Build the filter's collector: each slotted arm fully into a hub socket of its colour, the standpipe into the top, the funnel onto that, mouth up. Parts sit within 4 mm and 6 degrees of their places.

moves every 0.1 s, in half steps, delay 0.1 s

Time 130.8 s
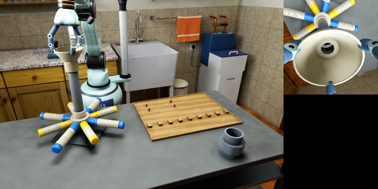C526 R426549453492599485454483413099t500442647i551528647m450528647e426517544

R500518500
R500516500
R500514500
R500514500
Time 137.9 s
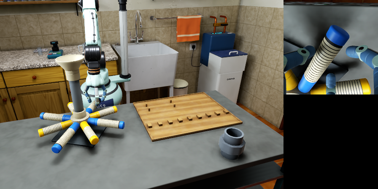C526 R438628491498599489597499477058t500463647i531519647m468519646e428510563

R499510498
hold
hold
Rt500507500i495496500m505497500
Rt500513500i489493500m510494500
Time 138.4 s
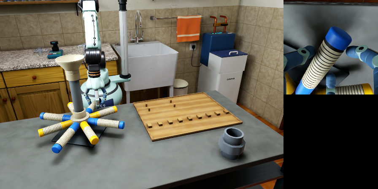C526 R438630490498599489597499477058t500463647i531519647m468519646e428510562

Rt500513500m510494500
R500502500t500502499i499499499m504497500
Rt500512494i485490492m513492493
Rt500525487i471481481m527483483
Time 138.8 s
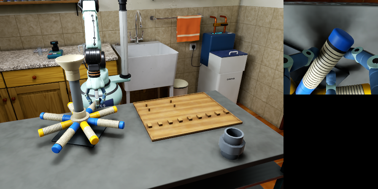C526 R438630491498599489597499477045t500469648i526516647m474515647e428510562

R499500498t500534482i463477473m535479474
R497498493i467478476m531480478
R496498486t500534482i473477480m526479481
R495498478i480477484m520479485
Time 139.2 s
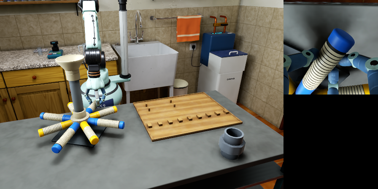C526 R438630490498599489597500477029t500471646i513514642m487514641e428510561

R493498470t500533483m518478486
R492498462i473479480m523480482
R492498458
R495500463
